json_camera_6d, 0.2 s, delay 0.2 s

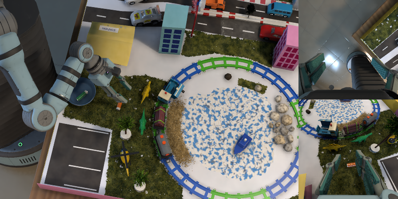R -90 -25 1721, 54 55 64, -41 83 -37, 42. L -270 -703 1877, -5 39 92, 58 76 -29, 120. Camera 1653, 4 -39 -92
{"right": {"position": [-0.090, -0.025, 1.721], "rotation": [0.735, 0.067, -0.675, -0.412, 0.835, -0.365], "gripper": 0.042}, "left": {"position": [-0.270, -0.703, 1.877], "rotation": [0.814, -0.518, 0.261, 0.579, 0.761, -0.293], "gripper": 0.120}}

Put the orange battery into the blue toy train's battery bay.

{"right": {"position": [-0.094, -0.024, 1.721], "rotation": [0.694, 0.163, -0.701, -0.488, 0.822, -0.293], "gripper": 0.022}, "left": {"position": [-0.270, -0.703, 1.877], "rotation": [0.814, -0.519, 0.261, 0.579, 0.761, -0.294], "gripper": 0.120}}
